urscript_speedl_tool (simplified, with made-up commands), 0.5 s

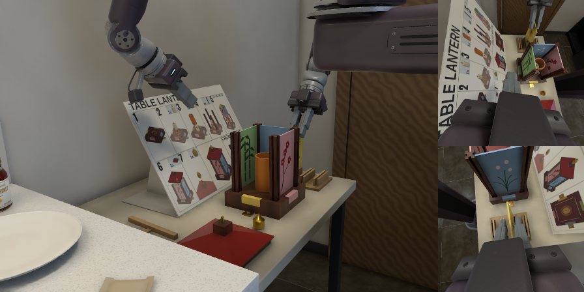R 215 242 1029, -38 77 -51, -82 -3 57, 19. L -74 124 887, 54 69 49, 67 0 -74, 0. Base. Camera 387, -1 26 97, 100 3 0

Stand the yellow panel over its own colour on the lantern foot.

right: speedl(in_tool([-0.002, 0.001, 0.014, 0.00, 0.00, 0.00]), a=5)
right: rq_move(254)
left: speedl(in_tool([0.000, 0.000, 0.000, 0.00, 0.00, 0.00]), a=5)
left: rq_move(255)
set_base([0.000, 0.000, 0.000])
